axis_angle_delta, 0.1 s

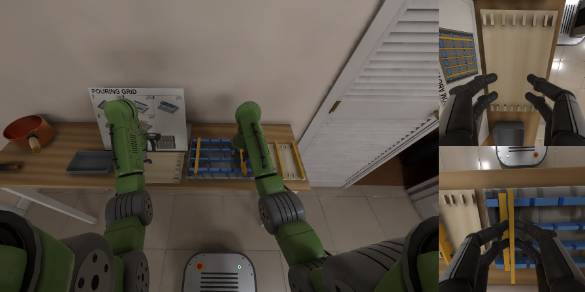R 531 -93 75, 0 -1 -100, 0 100 -1, 1, tips 18 -9 146, 18 8 146, -18 8 146, -18 -9 146. L 523 321 88, 0 0 -100, -100 0 0, 50, tips 19 33 147, 18 -33 147, -18 -33 147, -18 33 147. Base. Camera 108 2 719, 60 1 -80, 1 -100 0

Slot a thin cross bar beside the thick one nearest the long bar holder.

right position: 0.3 5.2 0.0; rotation: 0.73 -0.68 0.00 0.6; gripper: 0.0; thumb: 0.0 2.6 -1.6; index: 0.0 -3.7 -2.6; middle: 0.0 -3.7 -2.6; ring: 0.0 3.6 -2.6
left position: 0.0 0.0 0.0; thumb: 0.0 0.0 0.0; index: 0.0 0.0 0.0; middle: 0.0 0.0 0.0; ring: 0.0 0.0 0.0
base: 0.0 0.0 0.0
